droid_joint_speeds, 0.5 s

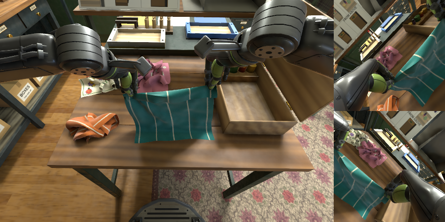R joints 92 47 -72 126 69 -90 65, 437 -116 220, 0 -1 -100, 98 20 0, 0, tips 16 40 125, 21 52 126, 5 51 126, -12 47 121, -28 49 110. L joints 99 45 -87 127 66 -81 70, 436 119 183, 1 0 -100, -97 22 -1, 0, tips 16 -41 123, 23 -53 126, 5 -50 126, -12 -47 122, -28 -49 109. Torso joints 356. Base. Head 0 52. Camera 98 14 522, 61 -1 -79, 0 -100 1

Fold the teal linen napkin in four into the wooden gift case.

[-0.09, -0.04, -0.12, -0.21, -0.16, 0.19, -0.13, 1.00, 0.000, 0.000, 0.000, 0.000, 0.000, 0.000, 0.000, 0.000, 0.000, 0.000, 0.000, 0.000, 0.000, 0.000, 0.000, -0.11, -0.04, -0.05, -0.20, -0.12, 0.13, -0.12, 1.00, 0.000, 0.000, 0.000, 0.000, 0.000, 0.000, 0.000, 0.000, 0.000, 0.000, 0.000, 0.000, 0.000, 0.000, 0.000, -0.001, 0.000, 0.000, 0.000, 0.00, 0.00]
